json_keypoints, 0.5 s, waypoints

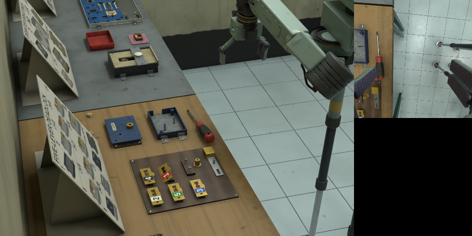R 491 -54 210, 1 -14 -99, -99 -15 1, 120. Base. Camera 982 1520 1063, -15 -82 -55, -98 18 -1
{"arm": {"points": [489.1, -36.9, 328.9, 559.9, -43.9, 209.6, 421.5, -64.5, 210.7]}, "base": [0.0, 0.0, 0.000]}

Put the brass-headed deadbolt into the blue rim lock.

{"arm": {"points": [517.8, -1.0, 304.1, 565.3, 11.1, 185.9, 490.9, -38.1, 184.6]}}
